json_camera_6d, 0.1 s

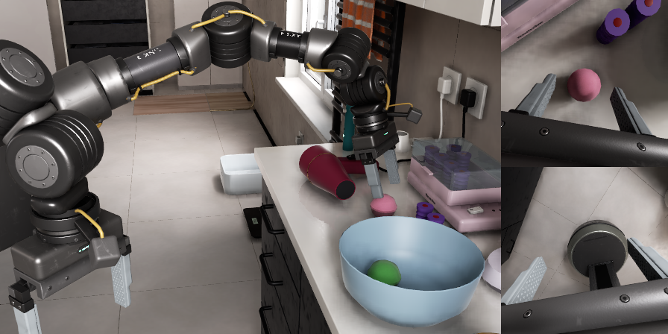R -193 177 631, 0 92 40, -59 32 -74, 110. L 276 36 1125, 26 94 20, -59 32 -74, 74. Camera 552, 0 -92 -40
{"right": {"position": [-0.193, 0.177, 0.631], "rotation": [0.811, 0.231, -0.538, -0.586, 0.323, -0.744], "gripper": 0.110}, "left": {"position": [0.276, 0.036, 1.125], "rotation": [0.765, -0.075, -0.640, -0.588, 0.323, -0.741], "gripper": 0.074}}

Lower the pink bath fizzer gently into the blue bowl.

{"right": {"position": [-0.193, 0.177, 0.631], "rotation": [0.811, 0.231, -0.538, -0.585, 0.323, -0.744], "gripper": 0.110}, "left": {"position": [0.276, 0.044, 1.129], "rotation": [0.766, -0.075, -0.639, -0.588, 0.322, -0.742], "gripper": 0.074}}
